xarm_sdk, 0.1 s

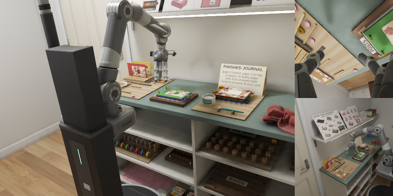R 585 68 945, 0 21 -98, -74 -65 -14, 90, tips 0 -64 176, 30 123 159, 0 49 178, -30 123 159. Base. Camera -722 -909 1435, 71 60 -37, 61 -79 -11
arm.set_servo_cartesian([585.3, 67.9, 945.0, -172.1, 8.9, -47.5])
arm.set_gripper_position(504)
arm.move_thumb(0.0, -64.4, 176.0)
arm.move_index(30.3, 122.8, 158.8)
arm.move_middle(0.0, 49.2, 177.8)
arm.move_ring(-30.3, 123.1, 158.5)
base.move(0.0, 0.0, 0.0)

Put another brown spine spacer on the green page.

arm.set_servo_cartesian([602.6, 118.7, 943.1, -175.2, 7.5, -58.9])
arm.set_gripper_position(390)
arm.move_thumb(0.0, -54.4, 176.0)
arm.move_index(30.3, 125.1, 157.1)
arm.move_middle(0.0, 36.6, 163.4)
arm.move_ring(-30.3, 124.7, 157.0)
